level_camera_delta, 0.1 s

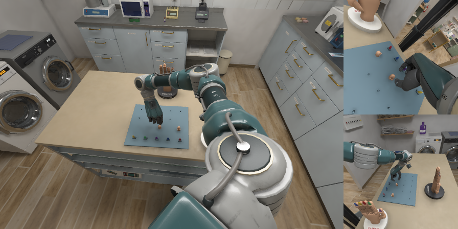R -73 634 435, 2 100 -2, 42 -3 -91, 14, tips 14 26 124, 15 68 125, 6 43 73, -10 40 66, -21 40 59. Base. Camera 718, 0 80 60, 100 0 0

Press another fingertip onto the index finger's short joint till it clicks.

R500512495500500500499t500501500i500500500m500500500r500500499l500500500 B500500500
